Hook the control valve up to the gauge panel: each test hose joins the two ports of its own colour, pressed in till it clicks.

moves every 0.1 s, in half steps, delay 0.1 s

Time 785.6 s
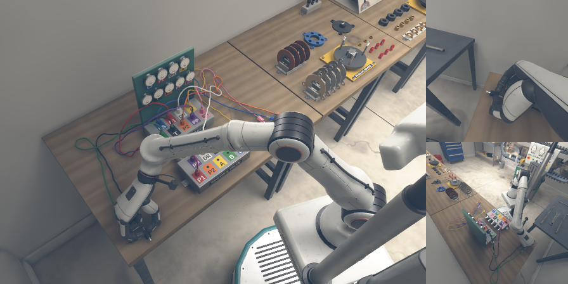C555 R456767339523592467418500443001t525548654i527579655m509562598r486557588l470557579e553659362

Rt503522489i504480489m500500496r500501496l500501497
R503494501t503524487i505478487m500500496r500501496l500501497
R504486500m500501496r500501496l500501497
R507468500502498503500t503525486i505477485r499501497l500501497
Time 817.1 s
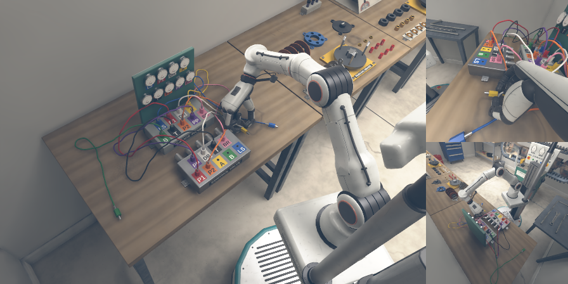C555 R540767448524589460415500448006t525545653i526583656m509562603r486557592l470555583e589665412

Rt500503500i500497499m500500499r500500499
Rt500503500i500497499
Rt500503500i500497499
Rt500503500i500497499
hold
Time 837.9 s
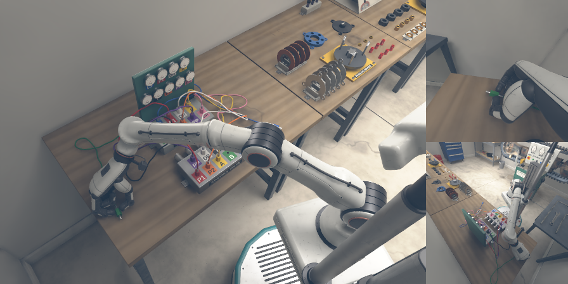C555 R430766357518591464411500455004t524547655i526582658m509562605r486557594l470556584e541681371

Rt502518491i503483489m500500495r500500496l501500496
R503498498t503525487i505477485r500500496l501501496
Rt503522489i504480488m500500495r500500496l501501496
Rt503524488i504479488m500500496r500500496l501501497
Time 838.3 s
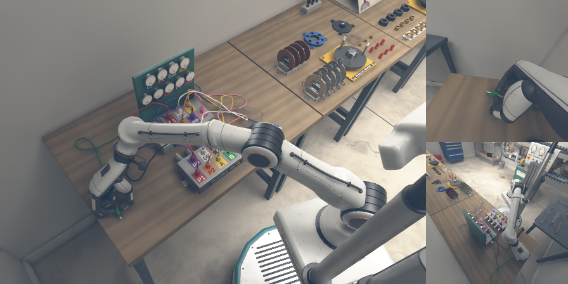C555 R430767357518591464411500455001t524549654i526580655m509562600r486557590l470557580e541681371

Rt503525487i504478487m500500496r500501496l501501497
R502492499t503526487m500500496r500501496l500501497
R504486500t504526486i504477486m500500496r500501496l500501497
R509468499501500502500m500500496r500501496l500501497
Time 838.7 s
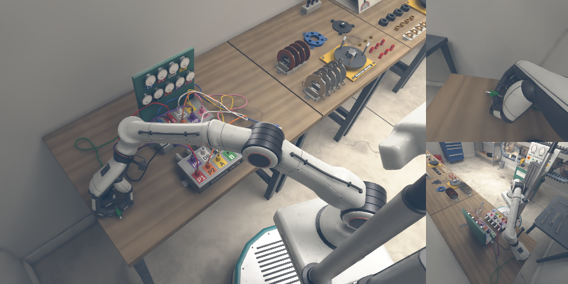C555 R430766357518591464411500455000t524549655i527580656m509562595r486558585l470558576e541680371

R519452500504498507500m500501496r499501496l500501497
R537436503510494512500
R556430503513492518500m500502498r499502498
R568430502517490520500
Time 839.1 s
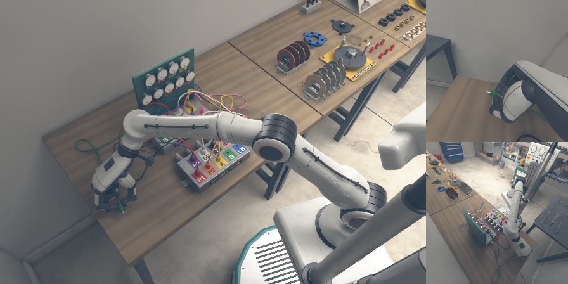C555 R435755358512594469412496453001t524549655i526580656m509563590r486559580l469559573e547670369

R576436504519488523500
R579440505520486525500
R582440503522486524500
R585436504523486526500
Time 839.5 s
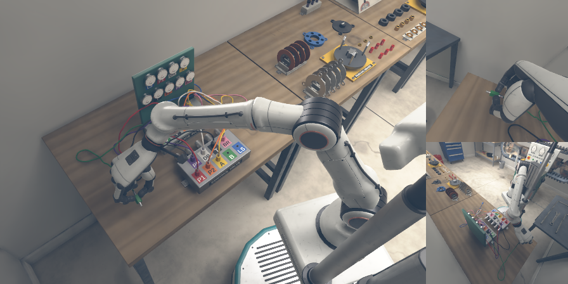C555 R451742360496598483418487445002t524549655i526580656m509564589r485560580l469559572e566648364

R591436506522486528500
R597440512525486529500
R602448519525484529500
R609462531526482531500
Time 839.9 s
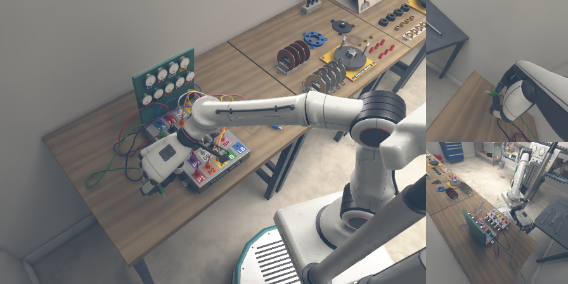C555 R469729363474596500428480434002t524549655i526580656m509564589r485560580l469559572e592633356

R616478545527482532500
R620490552528484534500
R619498558528484534500
R615502560529484531500
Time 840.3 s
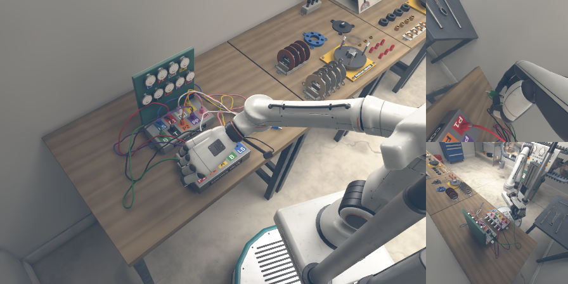C555 R493724374447584514442477422002t524549655i526580656m509564589r485560580l469559572e618629346

R613502559528484530500
R606502556525484529500
R596504555524486527500
R579514566526488526500
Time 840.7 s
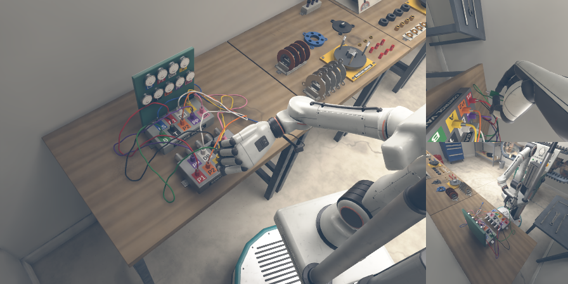C555 R516723386426563522458481411002t524549655i526580656m509564589r485560580l469559572e627630335

R563524578527486528500
R534534585524486527500t504526485i505477487r500501499
R506540581522490524500
R487544570516492518500
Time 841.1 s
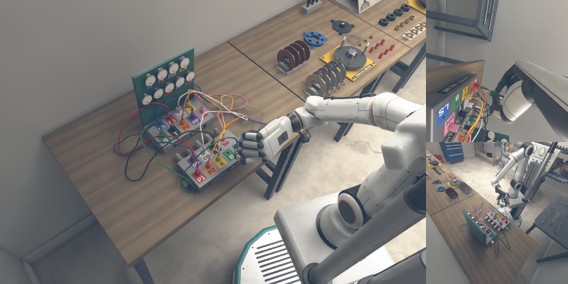C555 R526728402411540523471490405002t524549655i526579656m509564589r486561580l469559572e618629347

R480542550512494511500
R481536533507498507500
R486522516
R492510505
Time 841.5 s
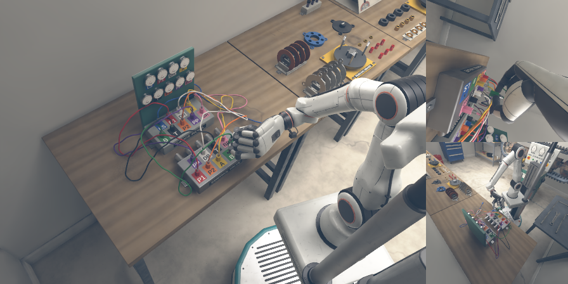C555 R522736412407530522476495403002t524549655i526579656m509564589r486561579l469559572e610632369

hold
hold
hold
R502500499
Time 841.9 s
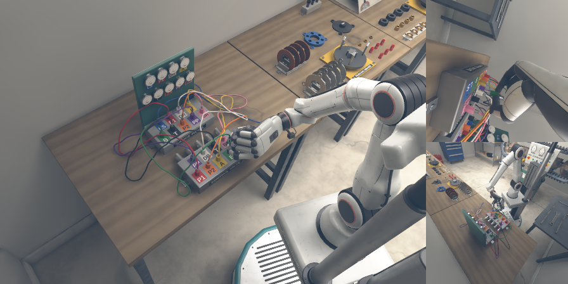C555 R521736412407531522475495403002t524549655i526579656m509564589r486561579l469559572e609633371

hold
R502506499501500497500
R503520501500500493500
R503530501499500491500
R500534500498498489500
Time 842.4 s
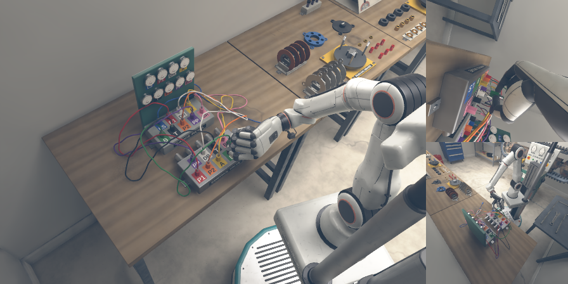C555 R521738412408532523475496403002t524549655i526579656m509564589r486561579l469559572e609633371

R500528500498500489500
R502512499
hold
hold
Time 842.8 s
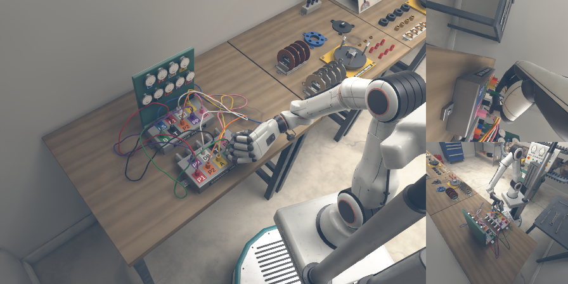C555 R521745413410539522475497403002t524549655i526579656m509564589r486561579l469559572e608634374

hold
hold
hold
R502506499500498500500
R502514499
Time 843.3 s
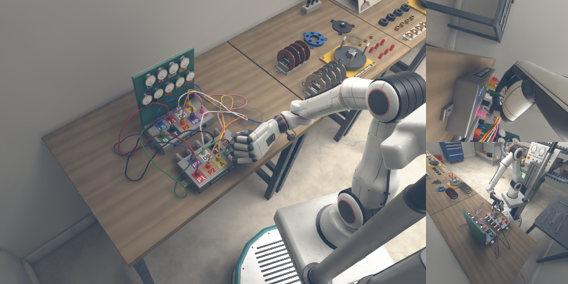C555 R521745412411539522475497403002t524549655i526579656m509564589r486561579l469559572e608634374

R503518498
R506518499
R503514498
hold
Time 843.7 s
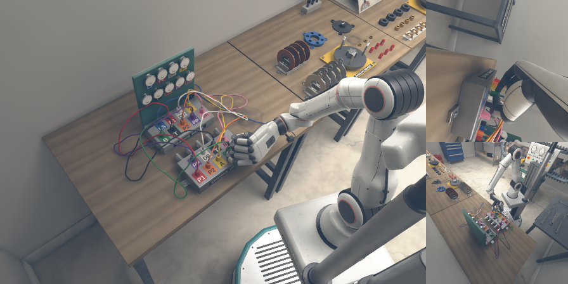C555 R522748412410539521476497403002t524549655i526580657m509564589r486561579l469559572e607635377

R502506499500500500500
Rt506527484i505478487
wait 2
R503512501
R506520501
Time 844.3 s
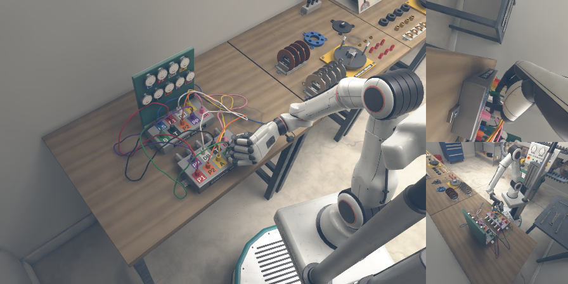C555 R522748412410538521476497403001t523550655i526580657m509564589r486561579l469559572e607635377

R507526503t504525486i505476484
R504526502
R504518502
hold
